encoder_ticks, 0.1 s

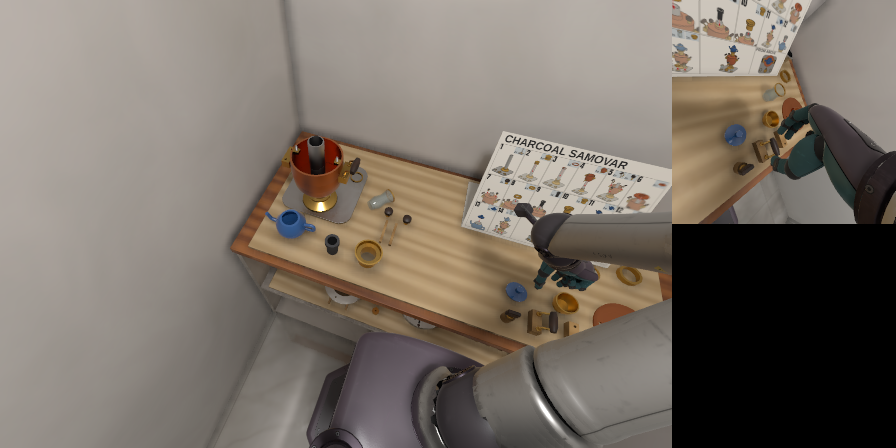R joints 45 35 34 124 88 -46 -69, 410 -191 182, -21 -9 -97, 57 -82 -5, 36, tips 15 22 124, 24 72 125, 6 72 125, -10 40 66, -22 39 60. Torso joints 748. Base. Camera 5 177 858, 48 18 -86, 35 -94 0
2558,2441,2430,3459,3053,1519,1268,36,15,22,124,24,72,125,6,72,125,-10,40,66,-22,39,60,748,0,0,2048

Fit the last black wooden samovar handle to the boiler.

2604,2506,2375,3440,3015,1537,1473,36,14,21,124,24,73,125,6,72,125,-10,40,67,-21,39,59,748,0,0,2048
